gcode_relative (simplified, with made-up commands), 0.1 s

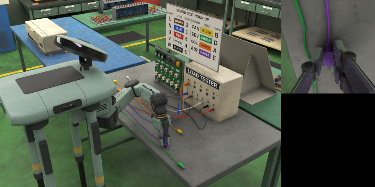R 472 -188 872, -1 -19 -98, 100 -1 0, 16. Base. Camera -327 -1225 1900, 47 74 -49, 84 -54 -2

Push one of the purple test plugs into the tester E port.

G91 G1 X0.0 Y0.0 Z4.5 A0.0 B0.0 C0.0 S0.0
